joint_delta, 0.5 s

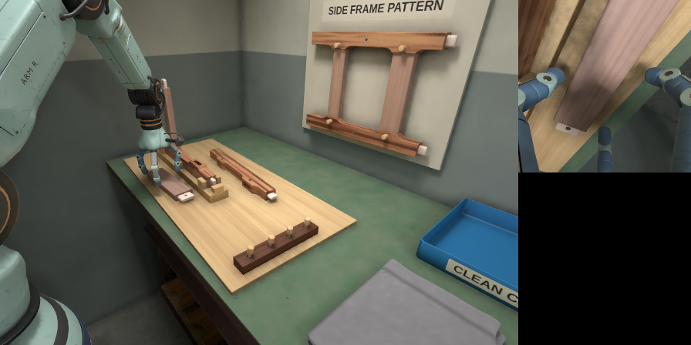R joints -38 35 94 -9 44 -130, 399 334 59, 0 0 -100, -100 9 0, 98, tips 0 -57 147, 50 29 147, -49 28 147. Torso joints 222. Base. Camera 24 -461 467, 64 62 -45, 69 -72 -1

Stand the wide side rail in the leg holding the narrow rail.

R503516502502485492501t500500500i500500500m500500500 B500500500
